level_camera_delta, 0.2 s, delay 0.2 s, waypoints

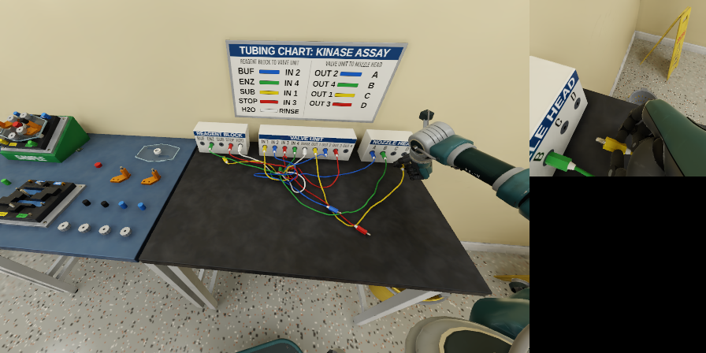R 485 490 510, -22 85 48, 94 31 -12, 1, tips 16 35 106, 19 56 108, 7 45 62, -11 43 55, -22 42 51. Base. Head -14 46. Camera 537, 0 72 69, 100 0 0

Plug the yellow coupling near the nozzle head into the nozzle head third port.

R501512535500500500499t503520488i504481487m500500500r500500500l500500500 B500500500 E499500
